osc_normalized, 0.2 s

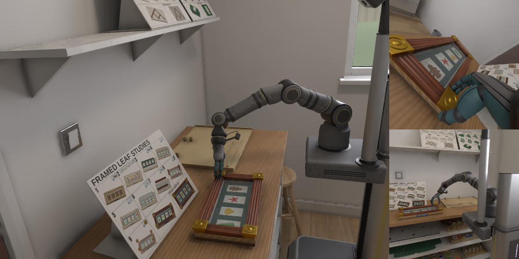R 511 340 55, 0 0 -100, -8 100 0, 52, tips 12 7 104, 17 71 105, 3 71 105. Base. Camera 192 1463 702, 33 -87 -36, -94 -32 -7

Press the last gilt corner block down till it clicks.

[0.010, -0.003, 0.075, -0.002, 0.000, -0.014, -0.29, 0.000, 0.000, 0.000, 0.000, 0.000, 0.000, 0.000, 0.000, 0.000, 0.000, 0.000, 0.000]
